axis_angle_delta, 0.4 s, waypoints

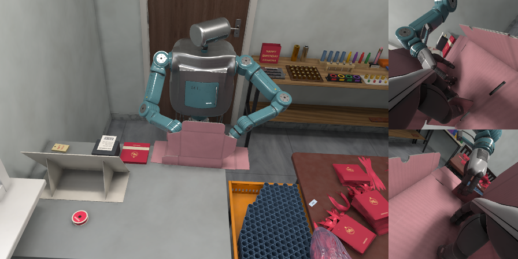R 530 -25 797, 1 0 -100, 17 98 0, 57, tips 16 12 124, 21 82 125, 4 86 125. L 522 108 819, 31 -8 -95, -12 99 -12, 0, tips 15 -32 124, 21 -44 124, 5 -46 124. Base. Camera 1774 -56 2041, -77 1 -64, -3 100 5

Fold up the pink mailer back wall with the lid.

right position: -0.2 -0.2 -0.6; rotation: -0.20 0.85 -0.48 0.6; gripper: 7.0; thumb: 0.2 -0.6 0.1; index: 0.2 0.9 0.0; middle: -0.1 0.5 0.1
left position: 0.0 0.0 -2.2; rotation: 0.07 0.96 -0.26 18.7; thumb: 0.8 -1.3 -0.4; index: -0.2 0.8 -0.4; middle: -0.1 0.3 -0.1
base: 0.0 0.0 0.0
